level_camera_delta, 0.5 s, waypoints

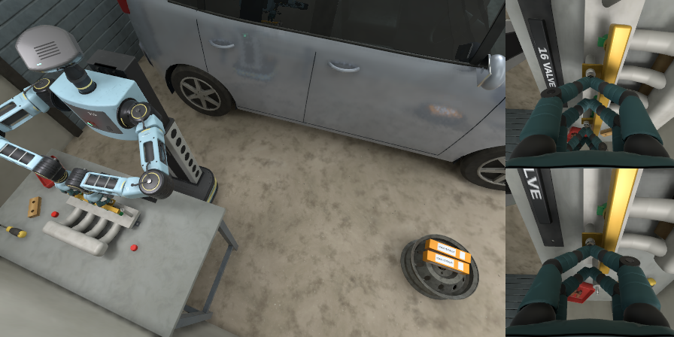R -868 993 455, -19 98 6, -30 0 -95, 0, tips 18 -4 130, 19 6 130, -19 5 130, -19 -5 130. L -726 993 403, -19 98 6, -29 0 -96, 0, tips 18 6 130, 19 -4 130, -19 -5 130, -19 5 130. Base. Camera 1950, -6 88 47, 100 6 0

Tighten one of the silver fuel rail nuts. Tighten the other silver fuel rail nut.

R518504514501653501500t501516492i500476486m500476486r500523486 L518504512501653501501t500485492i500525486m500523485r500477485 B499501500
